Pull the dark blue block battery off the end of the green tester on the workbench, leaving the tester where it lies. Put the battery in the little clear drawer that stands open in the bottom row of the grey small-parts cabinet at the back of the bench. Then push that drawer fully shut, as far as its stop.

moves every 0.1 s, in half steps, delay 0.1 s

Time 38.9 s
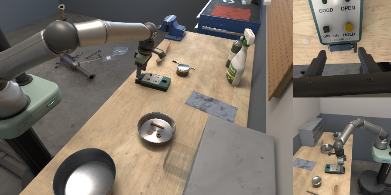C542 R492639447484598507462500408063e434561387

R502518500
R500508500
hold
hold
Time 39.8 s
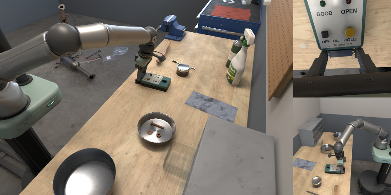C542 R492642447484598507462500408056e434562387

hold
R500500500500500500497
hold
R500500500500500500497
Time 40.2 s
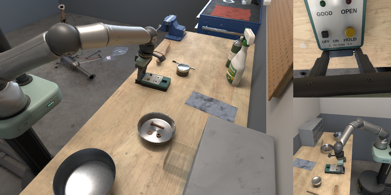C542 R492642447484598507462500408050e434562387

hold
R500500500500500500497
hold
R500500500500500500497
R500496500500500500497
R500490500500500500497
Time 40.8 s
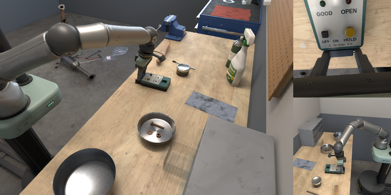C542 R492641447484598507462500408048e434562387

R500478500500500500497e499496498
R500470500500500500497e497494495
R500468500500500500497
R500468500500500500497
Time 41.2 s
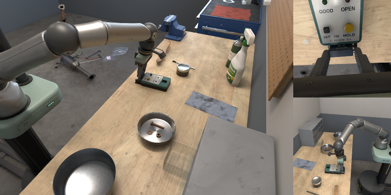C542 R492636447484598507462500408048e434561387

R500474500500500500497
R500484500500500500497
R500494500500500500497
R500498500500500500497
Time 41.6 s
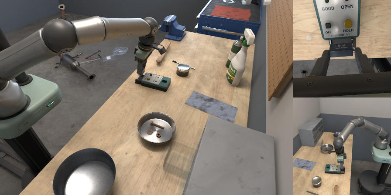C542 R492632447484598507462500408048e433559387

R500500500500500500497
R500500500500500500497
R500498498500500500497
R502490490499500498497
R503480478497500495497
R506464460496500491497
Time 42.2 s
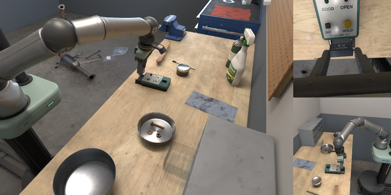C542 R493630446485599506462500408048e432557386

R510452445495500488500
R511450431493502486500
R513456425492502483500
R513466415490502481500
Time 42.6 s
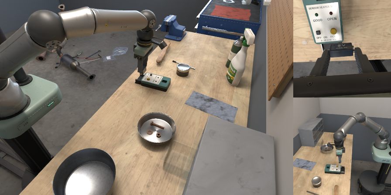C542 R495620433495600502461500408048e424547378

R515476407491502479500
R515488399489500477497
R516496397488500474497
R516498395488502474497e453468457
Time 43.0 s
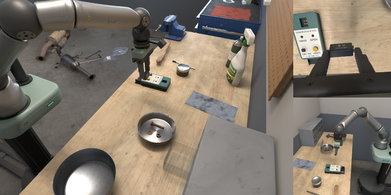C542 R498616412512599494460499408048e414538368

R516498395488502474497e453472459
R516498395488502474497
R514498394488502474497
R514500394488502474497
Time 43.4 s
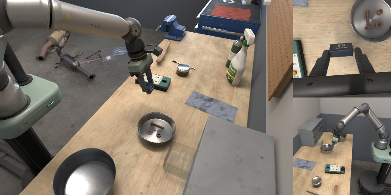C542 R502616388532594485459499409048e404532361

R514500394488502474497
R516500395488502474497
R516500395488500474497
R519502402489500477497
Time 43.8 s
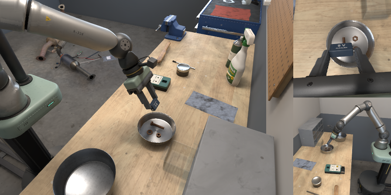C542 R506616364549584476458499409048e397529357

R523504409490502481497e493506480
R530508415492502483497
R532510421493502486500
R531510436495500488500
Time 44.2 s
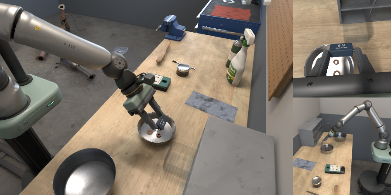C542 R512617344560574471457500410048e398531353

R528510447496500491500
R519506464
R513504481499500498500
R507500489499500498500
